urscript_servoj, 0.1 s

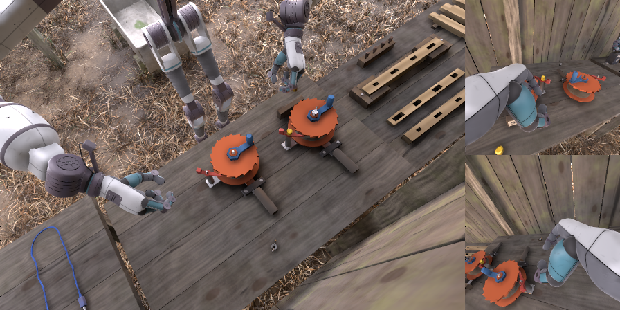R joints 48 79 -48 100 125 -30 4, 655 -393 213, 1 75 -66, 100 -1 0, 16, tips 24 32 133, 26 84 135, 9 54 93. L joints 34 62 -46 131 35 -39 72, 523 107 140, 0 -61 -79, -99 8 -7, 14, tips 24 -34 133, 26 -82 136, 8 -54 93. Torso joints 529. Base. Camera 1024 -332 910, -43 18 -88, 57 81 -11
servoj([0.8297, 1.3708, -0.8316, 1.7397, 2.1856, -0.5276, 0.0755]) # right
rq_move(220) # right
set_thumb([0.024, 0.032, 0.133]) # right
set_index([0.026, 0.084, 0.135]) # right
set_middle([0.009, 0.054, 0.093]) # right
servoj([0.6002, 1.0756, -0.8017, 2.2806, 0.6183, -0.6828, 1.2602]) # left
rq_move(225) # left
set_thumb([0.024, -0.034, 0.133]) # left
set_index([0.026, -0.082, 0.136]) # left
set_middle([0.008, -0.054, 0.093]) # left
set_torso([0.529])
set_base([0.000, 0.000, 0.0000])

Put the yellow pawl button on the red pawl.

servoj([0.8308, 1.3700, -0.8324, 1.7388, 2.1835, -0.5294, 0.0768]) # right
rq_move(219) # right
set_middle([0.009, 0.055, 0.092]) # right
servoj([0.4445, 1.1851, -0.7045, 2.2862, 0.5515, -0.5611, 1.3810]) # left
set_thumb([0.024, -0.034, 0.134]) # left
set_index([0.025, -0.082, 0.135]) # left
set_base([0.000, 0.000, -0.0001])
